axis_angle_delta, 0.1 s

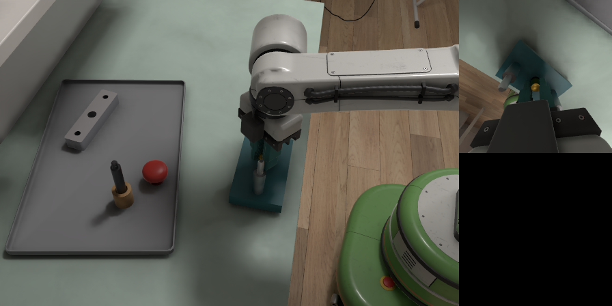R 457 370 51, 0 0 -100, 86 -51 0, 18. Base. Camera 351 860 647, 21 -61 -76, -93 -35 2

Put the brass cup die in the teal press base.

position: 0.0 0.1 -0.5; gripper: 0.0
base: 0.0 0.0 0.0
